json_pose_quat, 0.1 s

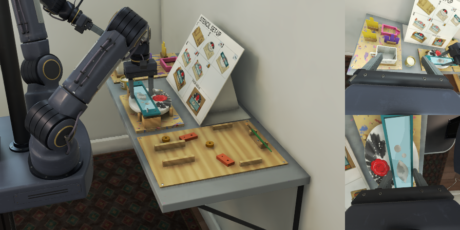R 393 147 65, 0 0 -100, -100 0 0, 57. L 326 472 188, 78 -23 -58, -11 -96 24, 110. Base. Camera 42 -1453 838, 25 85 -47, 96 -29 -1
{"right": {"position": [0.393, 0.147, 0.065], "rotation": [0.002, 0.707, -0.707, 0.000], "gripper": 0.057}, "left": {"position": [0.326, 0.472, 0.188], "rotation": [0.134, 0.888, 0.007, 0.440], "gripper": 0.110}, "base": [0.000, 0.000, 0.000]}

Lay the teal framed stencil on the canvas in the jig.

{"right": {"position": [0.393, 0.147, 0.057], "rotation": [-0.002, 0.707, -0.707, 0.000], "gripper": 0.068}}
